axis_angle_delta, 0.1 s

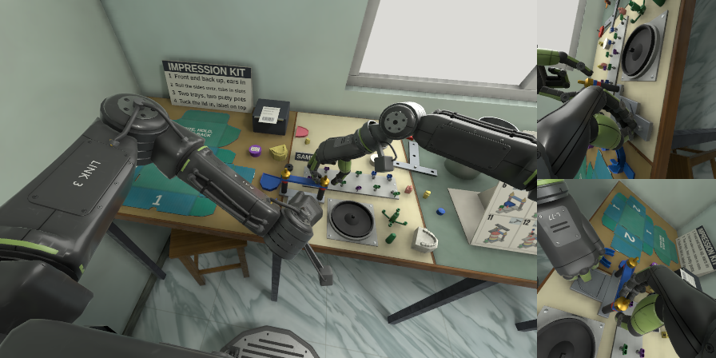R 503 -67 96, -1 -1 -100, 18 98 -1, 24, tips 14 27 124, 24 66 125, 6 67 125, -10 42 58, -22 41 53. L 408 -3 28, 29 32 -90, -77 64 -2, 0, tips 12 -41 123, 23 -45 122, 7 -52 124, -10 -41 61, -22 -40 55. Base. Camera 98 11 563, 63 11 -77, 17 -98 0

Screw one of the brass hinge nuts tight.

right position: 0.1 0.0 -0.1; rotation: 0.01 -0.01 1.00 23.1; gripper: 2.4; thumb: 0.0 0.0 0.0; index: 0.0 0.0 0.1; middle: 0.0 -0.1 0.0; ring: 0.0 -0.1 0.5; little: 0.0 -0.2 0.4
left position: -0.5 0.4 -1.2; rotation: 0.55 0.83 -0.07 1.1; thumb: 0.1 -0.3 -0.1; index: 0.3 -0.7 0.4; middle: 0.0 0.1 0.0; ring: 0.0 0.0 0.0; little: 0.1 0.0 0.0
base: 0.0 0.0 0.0
